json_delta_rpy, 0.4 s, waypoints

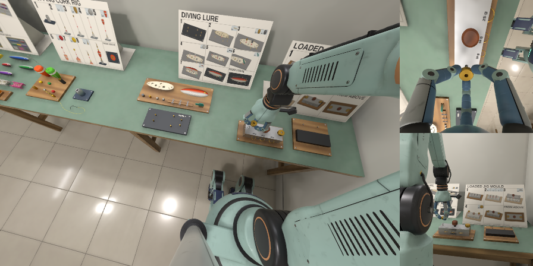R 328 43 102, -1 -1 -100, -91 42 0, 24, tips 0 -20 146, 17 10 147, -18 10 146. Base. Camera 36 222 624, 35 7 -93, 21 -98 0

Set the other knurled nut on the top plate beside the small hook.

{"arm": {"position": {"x": -1.7, "y": 7.8, "z": -10.0}, "rotation": {"roll": 0.3, "pitch": 0.0, "yaw": 15.2}, "grip": 0.07, "thumb": {"thumb_x": 0.0, "thumb_y": 4.9, "thumb_z": -1.5}, "index": {"index_x": -5.1, "index_y": -3.7, "index_z": -2.2}, "middle": {"middle_x": 4.8, "middle_y": -2.8, "middle_z": -1.9}}, "base": {"forward": 0.1, "left": -0.1, "turn_left": 0.0}}
